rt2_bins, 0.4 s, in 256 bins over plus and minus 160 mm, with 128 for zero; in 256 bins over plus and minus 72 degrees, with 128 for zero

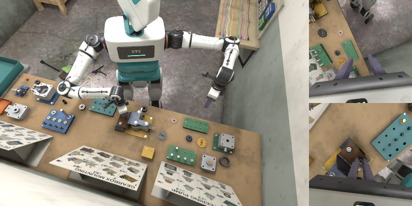R 379 -110 76, -1 0 -100, -95 -30 1, 18. L 401 401 213, 0 0 -100, -82 58 0, 60. Base. Camera 853 30 1090, -47 6 -88, 8 100 2

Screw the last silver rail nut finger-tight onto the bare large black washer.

0 128 128 128 128 128 140 203 128 128 128 128 128 128 135 128 128 128
